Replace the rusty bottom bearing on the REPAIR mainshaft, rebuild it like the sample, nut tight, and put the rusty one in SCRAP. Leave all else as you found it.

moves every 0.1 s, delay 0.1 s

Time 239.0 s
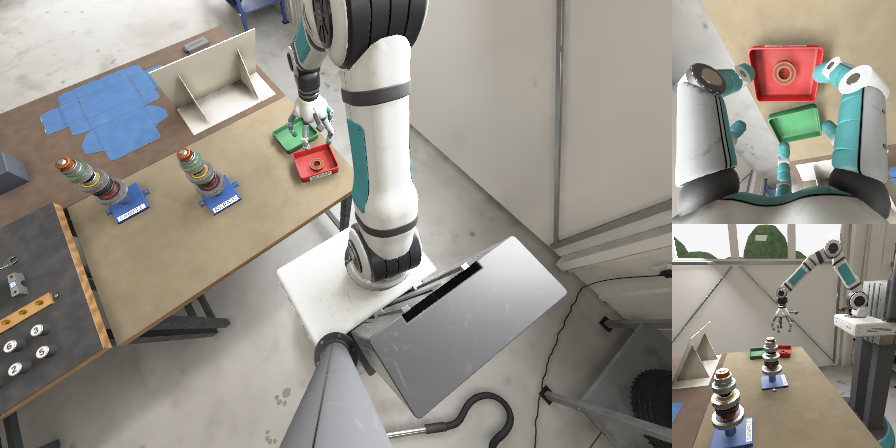C568 R482663403500600500417500556110t500437647i560480647m537551647r463551647l440481647e510537328

done
